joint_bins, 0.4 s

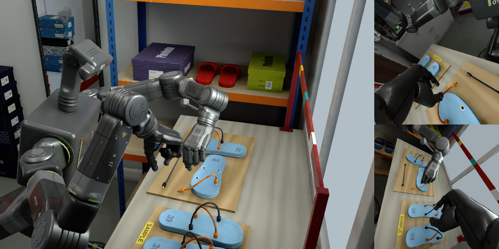R joints 108 61 -39 104 108 -105 5, 427 -281 255, 0 1 -100, 67 74 0, 11, tips 15 29 124, 15 65 125, 6 44 74, -10 40 66, -21 39 60. L joints 118 13 -86 73 131 -78 -59, 499 -69 117, 5 -3 -100, 49 87 0, 8, tips 15 -30 124, 15 -62 125, 6 -43 74, -10 -41 66, -21 -39 59. Torso joints 135. Base. Camera 537 -1055 766, -5 89 -45, 100 8 3

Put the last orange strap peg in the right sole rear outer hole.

128 128 128 128 128 128 128 28 128 128 128 128 128 128 128 128 128 128 128 128 128 128 128 122 125 118 126 130 136 171 27 128 128 128 128 128 128 128 128 128 128 128 128 128 128 128 128 128 128 128
